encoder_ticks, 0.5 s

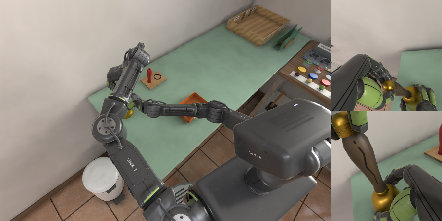R joints 62 1 -75 67 7 -52 128, 648 141 60, 39 70 -61, 87 -48 0, 56, tips 15 10 124, 24 78 125, 7 83 125, -10 42 56, -22 41 51. L joints 96 12 -82 60 52 -103 90, 646 137 214, 2 0 -100, -64 -77 -1, 17, tips 14 -31 124, 21 -64 125, 4 -63 125, -12 -58 122, -27 -60 109. Torso joints 410. Base. Camera 56 287 855, 47 -34 -82, -51 -86 7
2752,2055,1195,2811,2131,1453,3506,56,15,10,124,24,78,125,7,83,125,-10,42,56,-22,41,51,3140,2187,1115,2727,2637,879,3074,17,14,-31,124,21,-64,125,4,-63,125,-12,-58,122,-27,-60,109,410,0,0,2048

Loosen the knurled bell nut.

2751,2055,1194,2811,2129,1452,3507,41,16,30,122,23,67,123,6,72,123,-11,42,56,-21,41,52,3139,2178,1116,2710,2640,874,3073,34,15,-22,124,21,-71,125,4,-73,125,-12,-71,122,-27,-73,109,410,0,0,2048
